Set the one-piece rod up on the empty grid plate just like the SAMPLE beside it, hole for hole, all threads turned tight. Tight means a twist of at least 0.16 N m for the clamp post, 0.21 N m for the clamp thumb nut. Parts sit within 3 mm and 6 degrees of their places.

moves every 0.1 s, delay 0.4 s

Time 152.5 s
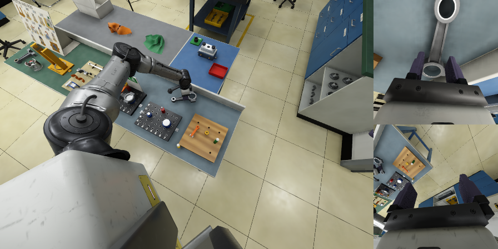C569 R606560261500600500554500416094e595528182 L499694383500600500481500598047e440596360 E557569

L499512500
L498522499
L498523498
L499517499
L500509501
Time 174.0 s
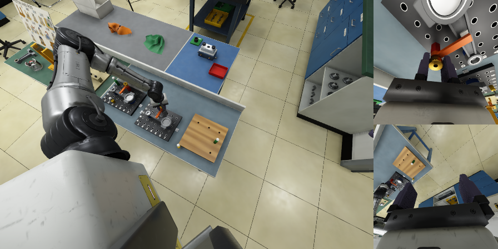C569 R606560261500600500554500416094e595528182 L461683353500600499401500483028e403579354 E557569

L502502500500559500500
L502502500501559500500e504500502
L502501500501559500500
L502501500500558500500
L502501500500558500500
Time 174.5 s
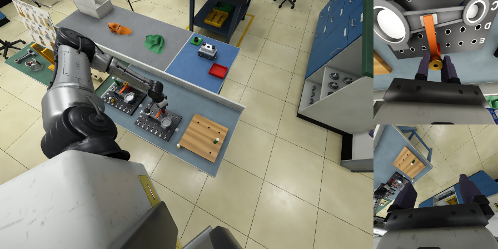C569 R606560261500600500554500416094e595528182 L461683353499600499439500579028e403580354 E557569

L502501500500559500500
L502501500500559500500
L502501499500559500500
L502501499500559500500
L502501499500558500500
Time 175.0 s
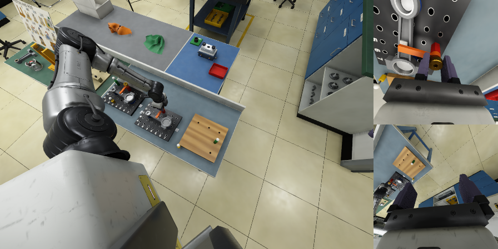C569 R606560261500600500554500416094e595528182 L461683353498600500542500591028e404579355 E557569

L501501499500558500500
L501501499500559500500
L501500499500559500500
L501500499500559500500
L501500499500558500500
